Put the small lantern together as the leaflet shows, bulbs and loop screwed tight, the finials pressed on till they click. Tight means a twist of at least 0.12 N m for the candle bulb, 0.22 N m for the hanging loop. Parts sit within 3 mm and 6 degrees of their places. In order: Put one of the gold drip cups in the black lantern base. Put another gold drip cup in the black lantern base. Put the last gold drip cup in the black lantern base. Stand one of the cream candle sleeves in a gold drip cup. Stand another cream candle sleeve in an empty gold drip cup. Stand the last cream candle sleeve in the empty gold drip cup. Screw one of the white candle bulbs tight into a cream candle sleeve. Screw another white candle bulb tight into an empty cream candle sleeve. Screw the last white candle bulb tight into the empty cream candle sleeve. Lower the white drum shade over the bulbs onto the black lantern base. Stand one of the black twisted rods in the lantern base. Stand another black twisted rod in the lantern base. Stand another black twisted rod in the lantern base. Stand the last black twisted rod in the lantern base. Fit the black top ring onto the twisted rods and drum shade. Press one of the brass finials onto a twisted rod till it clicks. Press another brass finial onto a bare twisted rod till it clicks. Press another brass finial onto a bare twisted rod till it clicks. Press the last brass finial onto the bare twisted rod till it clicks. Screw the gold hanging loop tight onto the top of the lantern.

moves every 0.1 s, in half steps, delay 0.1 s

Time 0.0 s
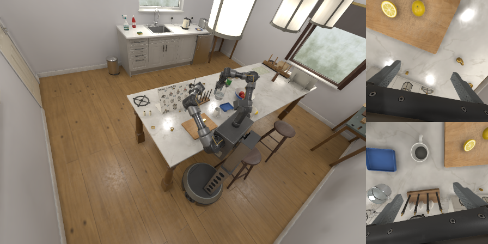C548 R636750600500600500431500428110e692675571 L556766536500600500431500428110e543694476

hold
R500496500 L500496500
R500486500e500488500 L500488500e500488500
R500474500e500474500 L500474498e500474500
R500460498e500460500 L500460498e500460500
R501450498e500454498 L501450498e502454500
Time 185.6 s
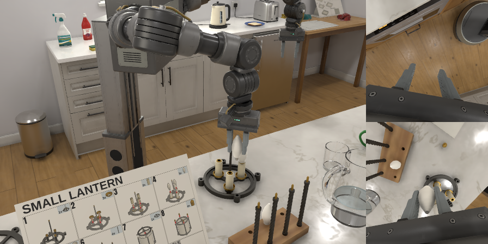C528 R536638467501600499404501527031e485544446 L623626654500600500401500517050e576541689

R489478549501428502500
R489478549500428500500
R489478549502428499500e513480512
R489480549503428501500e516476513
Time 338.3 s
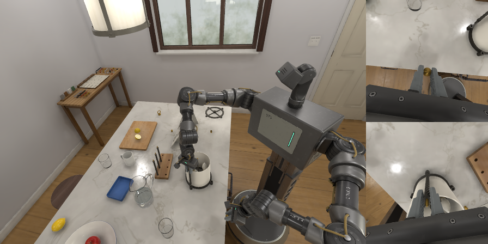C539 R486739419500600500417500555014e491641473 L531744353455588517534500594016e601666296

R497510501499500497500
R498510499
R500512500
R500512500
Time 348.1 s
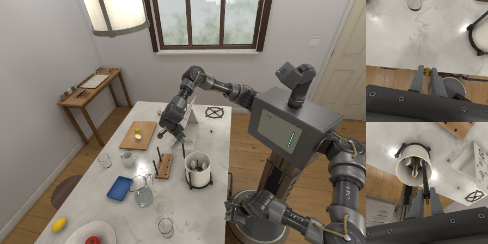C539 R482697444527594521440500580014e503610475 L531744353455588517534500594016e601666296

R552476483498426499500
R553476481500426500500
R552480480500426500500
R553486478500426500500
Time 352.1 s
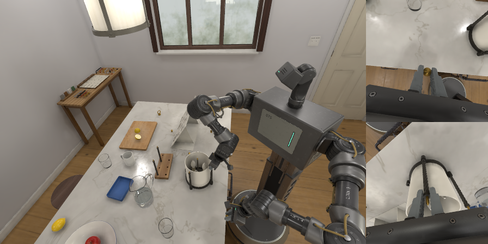C539 R521743427472594519445500417014e507633437 L531744353455588517534500594016e601666296

R500510500
R500512500
R500512500
R502508501
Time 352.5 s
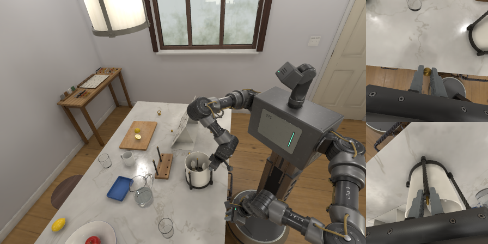C539 R521745427472594519445500417014e507635436 L531744353455588517534500594016e601666296

R502504501
hold
R500500500
hold
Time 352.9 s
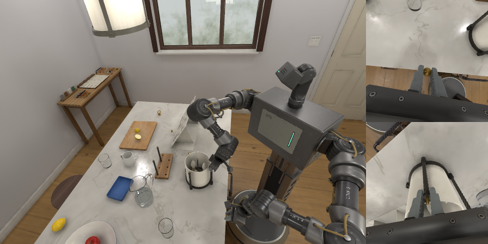C539 R521746427471594519445500417014e507636436 L531744353455588517534500594016e601666296

R500500500500500500510
hold
hold
hold
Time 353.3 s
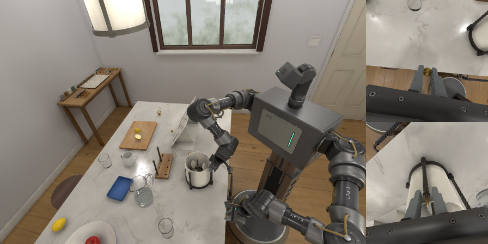C539 R521746427471594519445500417024e507636436 L531744353455588517534500594016e601666296

R500496500
R500470500
R499442502500502500510
R492428507500510500500
R481436515500520500500
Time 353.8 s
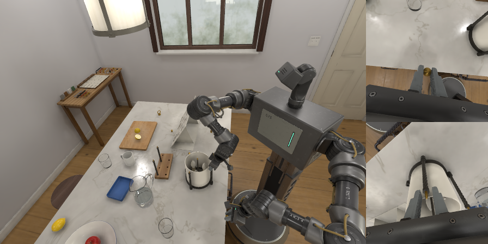C539 R520741426471594519445500417026e507631438 L530744353455588517534500594016e601666296

R467456523500540500500
R460478528500556500500e482480550
R452492533500568500500
R449496536500574500500
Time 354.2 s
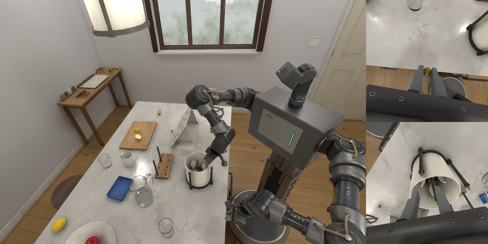C539 R515732430477594525426499432034e505623447 L531744353455588517534500594016e601666296

R446496537500576500500
R446496537500576500500
R449496536500574500500
R447496535500574500500
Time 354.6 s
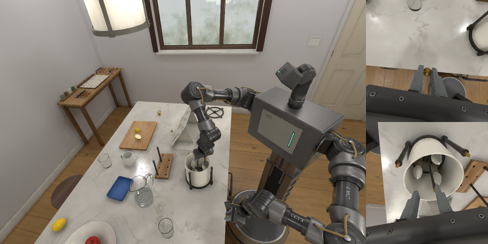C539 R505731437492594533403500477034e499625459 L531744353455588517534500594016e601666296

R447496535502574501500e481512553
R446498532502574501500e483512552
R447500531500574500500e484518551
R447502531500574500500
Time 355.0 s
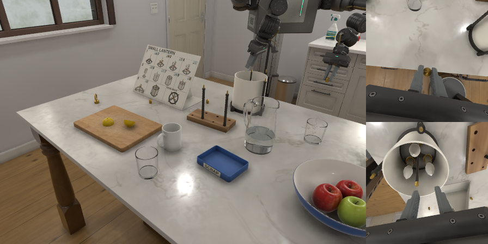C529 R579594571475594523431500428034e556491584 L677608561464588468432500574016e760530597

R448500467500576500500
R448502465500576500500
R448502465500574500500
R448500463500574500500
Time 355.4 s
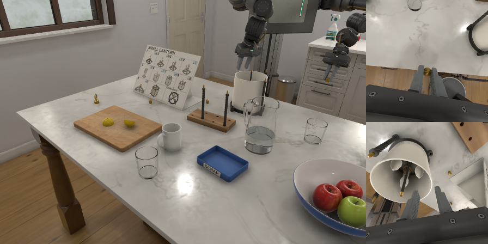C529 R569594565491594533404500472034e546496586 L677608561464588468432500574016e760530597

R450500463500574502500
R450500463500574502500
R450502463500574500500
R448502461498574500500
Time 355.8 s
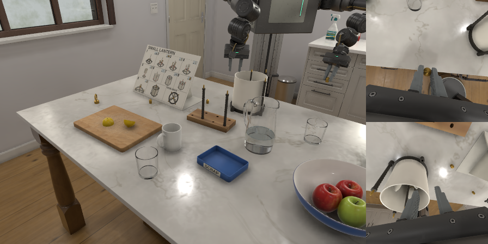C529 R559594557508594534403500523034e538502589 L677608561464588468432500574016e760530597

R446502459498574500500
R446502459500574502500
R446502459500576500500
R448500457500574500500
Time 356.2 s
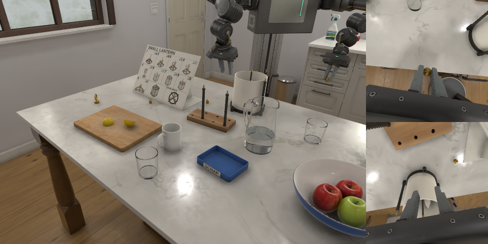C529 R548595550523594525426500568034e531508591 L677608561464588468432500574016e760530597

R446500457500574500500
R446502457500574502500
R444502457500576502500
R444502457498574500500
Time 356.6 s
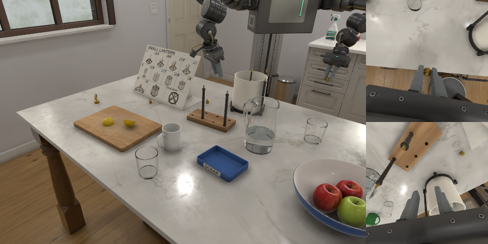C529 R538595541533594511469499595034e526513594 L677608561464588468432500574016e760530597

R446500459498570500500
R450500463500564500500e484510512
R458500470500552500500
R466500476500542500500
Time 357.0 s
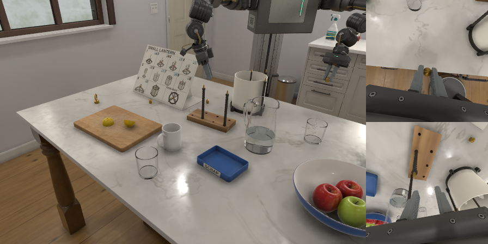C529 R527595533534594495517499599034e523517596 L677608561464588468432500574016e760530597

R478500482500530502500
R486500488498520502500
R492500494498510500500
hold
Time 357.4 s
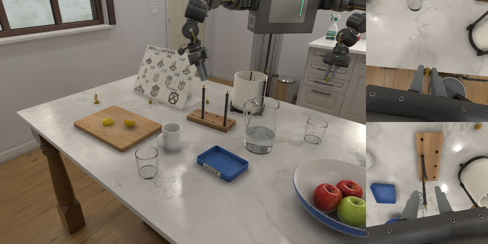C529 R522595529531594487539500592034e521518597 L677608561464588468432500574016e760530597

R500498500500500500500
hold
hold
hold
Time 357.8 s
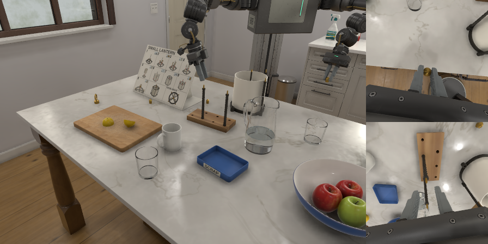C529 R522595529531594486540500591034e521518597 L677608561464588468432500574016e760530597

R502520502
R502540502
R500556502
R500552500
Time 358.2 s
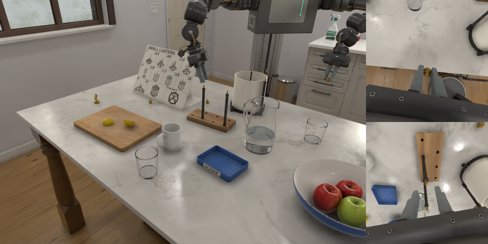C529 R522599530531594486540500592034e521520597 L677608561464588468432500574016e760530597

R500550500
R500542500
R500526502
hold
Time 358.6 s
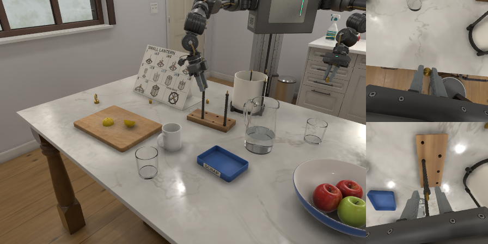C529 R522609529531594487540500592034e522526596 L677608561464588468432500574016e760530597

hold
R500500500
R500500500500500500466
hold
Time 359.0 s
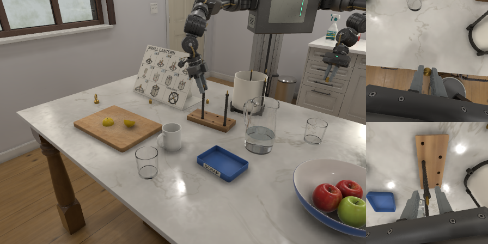C529 R522610530531594486540500592034e522527597 L677608561464588468432500574016e760530597

hold
hold
hold
hold
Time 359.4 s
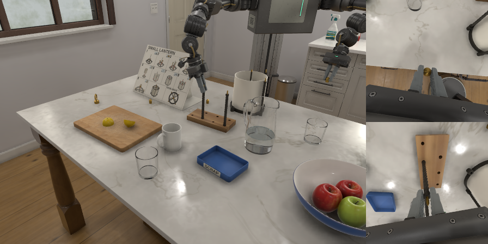C529 R522610529531594486540500592014e522527596 L677608561464588468432500574016e760530597

hold
hold
R500468500
R502438502500498500500
R516410512500490500500
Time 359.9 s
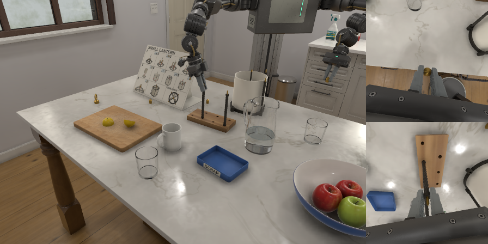C529 R522607529531594486540500592014e522526597 L677608561464588468432500574016e760530597

R536406528500480500500
R560410545500466500500e466438536
R575422559500454500500e472438536
R583430567500448500500e480432534
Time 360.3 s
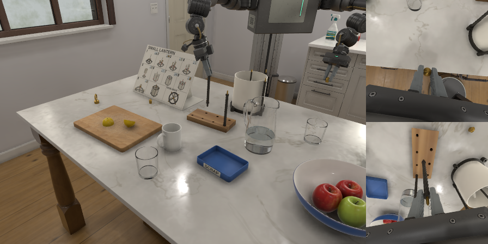C529 R530590535533594491525500597014e517515601 L677608561464588468432500574016e760530597

R583434567502448498500e490440526
R583432567502448498500e498440520
R583432567502450500500e506440514
R583432567500450500500
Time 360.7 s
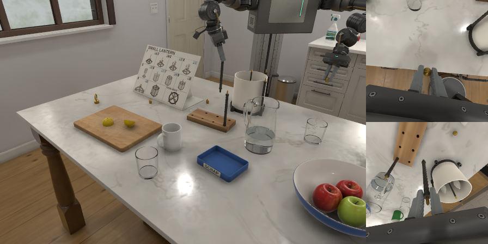C529 R546576548534594503490500600014e514503607 L677608561464588468432500574016e760530597

R581436565502450500500
R575450561502452498500
R563478551502458498500
R540528530502474498500
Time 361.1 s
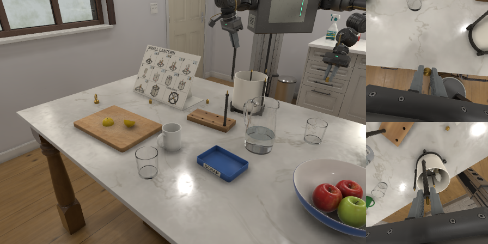C529 R561566560531594514459500591014e516494608 L677608561464588468432500574016e760530597

R518570514
R502598504
R498602500
R498600500
